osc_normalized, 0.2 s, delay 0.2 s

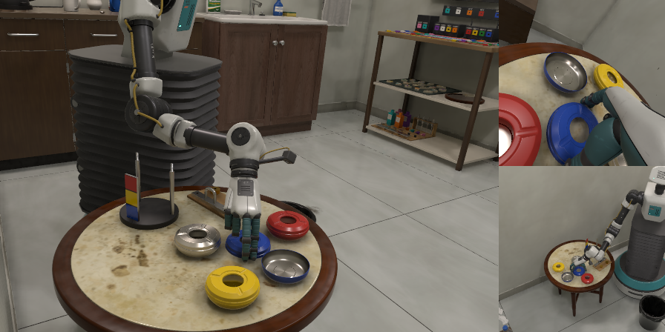R 524 -473 519, 1 -2 -100, 38 -92 3, 96, tips 15 -12 123, 23 102 125, 6 106 125, -10 40 66, -22 39 60. Base. Camera 770 -1249 1030, -29 88 -38, 94 34 6

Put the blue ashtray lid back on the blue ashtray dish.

[0.000, 0.000, 0.000, 0.000, 0.000, 0.000, -0.63, 0.000, 0.031, 0.006, -0.001, -0.043, 0.005, 0.000, -0.044, 0.000, 0.000, 0.000, 0.000, 0.000, 0.000, 0.000, 0.000, 0.000, 0.000]
